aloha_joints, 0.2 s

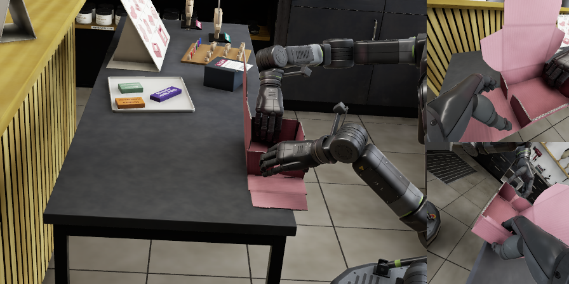R joints 87 1 -77 66 101 -71 -50, 481 148 823, 0 2 -100, -34 94 2, 7, tips 16 42 123, 22 64 124, 4 64 124, -13 65 121, -27 64 109. L joints -9 40 46 128 75 -75 30, 387 385 861, 25 -56 -79, -95 -29 -10, 86, tips 14 4 125, 21 -98 126, 4 -97 125, -12 -99 122, -28 -97 106. Torso joints 180. Base. Camera 121 1846 1614, 27 -86 -43, -94 -33 7
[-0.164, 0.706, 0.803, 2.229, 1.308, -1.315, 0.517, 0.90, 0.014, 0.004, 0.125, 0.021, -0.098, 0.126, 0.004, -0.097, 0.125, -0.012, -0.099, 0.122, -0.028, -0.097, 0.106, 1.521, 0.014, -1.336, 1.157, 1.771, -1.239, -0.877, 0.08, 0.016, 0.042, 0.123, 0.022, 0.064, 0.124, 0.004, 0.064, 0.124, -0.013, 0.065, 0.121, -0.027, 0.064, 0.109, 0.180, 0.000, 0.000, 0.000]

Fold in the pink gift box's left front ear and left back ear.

[-0.138, 0.661, 0.862, 2.186, 1.476, -1.313, 0.462, 0.90, 0.015, 0.003, 0.125, 0.021, -0.097, 0.126, 0.004, -0.097, 0.125, -0.012, -0.099, 0.122, -0.028, -0.098, 0.106, 1.502, 0.007, -1.357, 1.143, 1.755, -1.232, -0.883, 0.00, 0.021, 0.077, 0.102, 0.020, 0.046, 0.118, 0.004, 0.056, 0.121, -0.013, 0.063, 0.120, -0.027, 0.063, 0.108, 0.179, 0.000, 0.000, 0.000]
